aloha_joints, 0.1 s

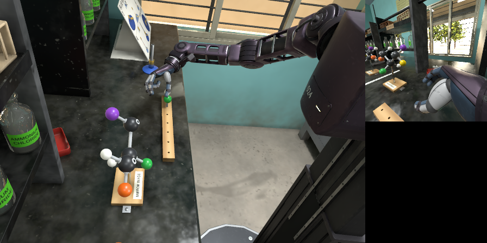R joints 21 45 -13 56 118 -71 -44, 480 -297 145, -9 75 -66, 92 32 23, 44, tips 12 11 104, 20 67 105, 5 68 105, -8 34 56, -18 32 50. Torso joints 873. Base. Camera 440 493 727, -6 -75 -66, -99 -4 13
[0.361, 0.790, -0.234, 0.981, 2.057, -1.234, -0.775, 0.55, 0.012, 0.011, 0.104, 0.020, 0.067, 0.105, 0.005, 0.068, 0.105, -0.008, 0.034, 0.056, -0.018, 0.032, 0.050, 0.873, 0.000, 0.000, 0.000]

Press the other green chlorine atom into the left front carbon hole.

[0.304, 0.856, -0.200, 1.073, 2.003, -1.206, -0.926, 0.55, 0.012, 0.011, 0.104, 0.020, 0.068, 0.105, 0.005, 0.068, 0.105, -0.008, 0.034, 0.055, -0.018, 0.032, 0.050, 0.873, 0.000, 0.000, 0.000]
